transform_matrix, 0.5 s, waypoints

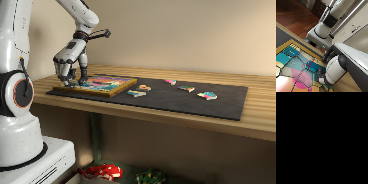R 456 73 27, -1 -1 -100, -100 7 1, 16, tips 25 40 155, 24 93 157, 9 61 105, -14 57 93, -30 56 83. Camera -385 -569 309, 88 38 -29, 39 -92 -3
matrix: -0.069 -0.998 -0.007 0.456 -0.998 0.069 -0.005 0.073 0.006 0.007 -1.000 0.027; gripper: 0.016; thumb: 0.025 0.040 0.155; index: 0.024 0.093 0.157; middle: 0.009 0.061 0.105; ring: -0.014 0.057 0.093; little: -0.030 0.056 0.083

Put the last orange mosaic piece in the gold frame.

matrix: -0.042 -0.999 -0.006 0.466 -0.999 0.042 -0.005 0.050 0.005 0.006 -1.000 0.041; gripper: 0.024; thumb: 0.024 0.032 0.155; index: 0.023 0.101 0.156; ring: -0.014 0.057 0.094; little: -0.030 0.055 0.085
